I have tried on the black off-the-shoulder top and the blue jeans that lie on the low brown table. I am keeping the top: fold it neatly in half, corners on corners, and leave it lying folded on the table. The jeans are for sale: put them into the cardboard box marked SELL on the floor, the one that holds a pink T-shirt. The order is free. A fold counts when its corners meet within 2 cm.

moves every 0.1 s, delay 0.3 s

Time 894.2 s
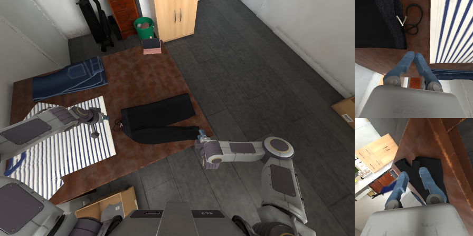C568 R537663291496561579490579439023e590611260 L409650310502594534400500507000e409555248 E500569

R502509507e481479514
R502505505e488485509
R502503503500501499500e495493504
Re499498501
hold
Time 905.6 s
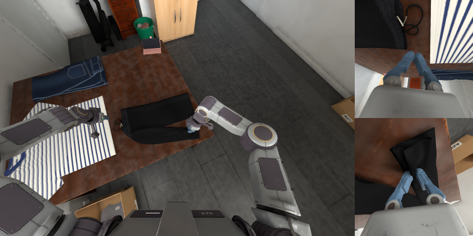C568 R523672299475595483502482402006e571597271 L409650310502594534400500507000e409555248 E500569

hold
hold
hold
R500500500
hold
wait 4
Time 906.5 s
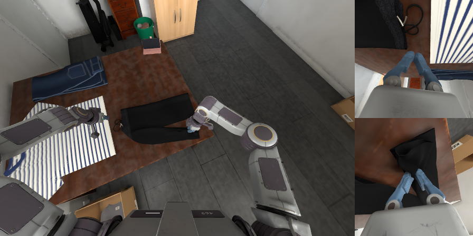C568 R523672299475595483502482402002e571597271 L409650310502594534400500507000e409555248 E500569

hold
hold
hold
hold
hold
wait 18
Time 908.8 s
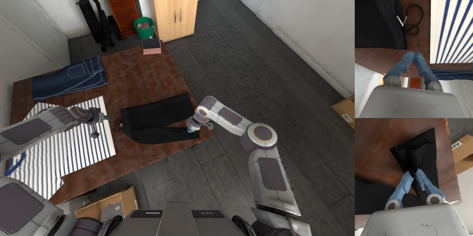C568 R523672299475595483502482402003e571597271 L409650310502594534400500507000e409555248 E500569

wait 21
R499496499
R499491498501500501500
R498483497505500500500
R498476496509500499500e520481497
R497469494513501497500e520474499
R496466493514501496500e516472499
R495465491511501497500e512472498
R495468491506501498500e506472499
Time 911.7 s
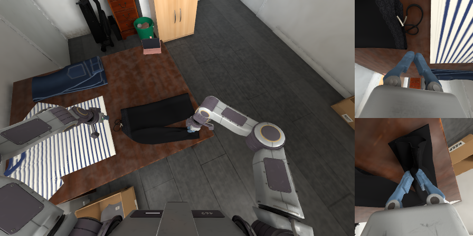C568 R522667298476596489501489401003e575595271 L409650310502594534400500507000e409555248 E500569

R496474492
R498482494
R499489497
hold
hold
